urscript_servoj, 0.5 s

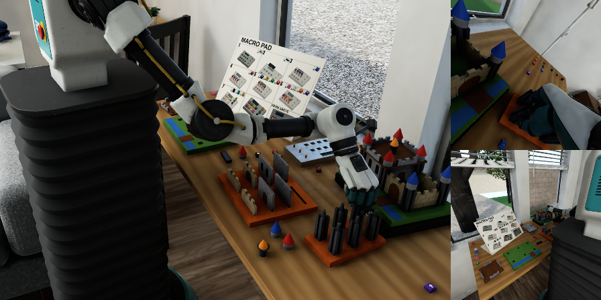R joints 27 26 57 -14 -81 87, 476 -564 77, 0 0 -100, -10 -100 0, 8, tips 15 31 125, 15 64 126, 6 43 74, -10 40 66, -21 39 60. Torso joints 436. Base. Camera -263 -1101 728, 47 73 -50, 84 -54 0
servoj([0.4638, 0.4460, 0.9873, -0.2499, -1.4127, 1.5123])
rq_move(234)
set_thumb([0.015, 0.031, 0.125])
set_index([0.015, 0.064, 0.126])
set_middle([0.006, 0.043, 0.074])
set_ring([-0.010, 0.040, 0.066])
set_little([-0.021, 0.039, 0.060])
set_torso([0.436])
set_base([0.000, 0.000, 0.0000])

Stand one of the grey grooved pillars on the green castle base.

servoj([0.4561, 0.4505, 1.0144, -0.2440, -1.4306, 1.5083])
rq_move(255)
set_thumb([0.016, 0.048, 0.119])
set_index([0.018, 0.048, 0.120])
set_middle([0.006, 0.043, 0.069])
set_ring([-0.010, 0.040, 0.060])
set_little([-0.020, 0.040, 0.055])
